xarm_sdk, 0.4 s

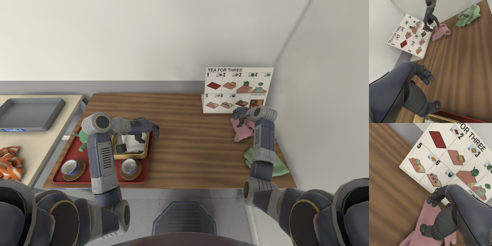R 580 -304 115, 2 1 -100, 100 8 2, 49, tips 15 15 124, 24 79 125, 6 79 125, -10 40 66, -21 39 59. L 419 159 208, 6 -7 -100, -54 84 -9, 45, tips 14 -17 124, 24 -77 125, 6 -77 125, -10 -41 66, -21 -40 59. Base. Head 0 54. Camera 106 0 765, 58 0 -82, 0 -100 0
right.set_servo_cartesian([580.0, -304.3, 115.4, 178.7, -0.4, 94.8])
right.set_gripper_position(429)
right.move_thumb(15.0, 15.3, 124.2)
right.move_index(23.8, 78.7, 125.2)
right.move_middle(6.5, 79.0, 125.0)
right.move_ring(-9.6, 40.4, 66.4)
right.move_little(-21.1, 39.3, 59.4)
left.set_servo_cartesian([418.5, 158.9, 207.8, -175.0, 0.6, -147.0])
left.set_gripper_position(398)
left.move_thumb(14.5, -16.6, 124.4)
left.move_index(23.6, -76.6, 125.2)
left.move_middle(6.4, -76.6, 125.4)
left.move_ring(-9.7, -40.6, 66.4)
left.move_little(-21.0, -39.6, 59.1)
base.move(0.0, 0.0, 0.0)
head.move(-0.1, 54.5)

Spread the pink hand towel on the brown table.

right.set_servo_cartesian([624.9, -331.5, 103.6, 179.9, -0.1, 91.0])
right.set_gripper_position(394)
right.move_thumb(15.0, 18.9, 124.2)
right.move_index(23.0, 76.5, 125.2)
right.move_middle(6.5, 76.4, 125.0)
right.move_ring(-9.7, 40.6, 65.9)
right.move_little(-20.5, 39.2, 58.6)
left.set_servo_cartesian([407.2, 110.8, 221.4, -174.1, 0.6, -141.9])
left.set_gripper_position(400)
left.move_thumb(14.6, -16.4, 124.4)
left.move_index(23.6, -76.7, 125.1)
left.move_middle(6.4, -76.7, 125.4)
left.move_little(-20.8, -39.6, 59.3)
base.move(-0.1, 0.0, 0.0)
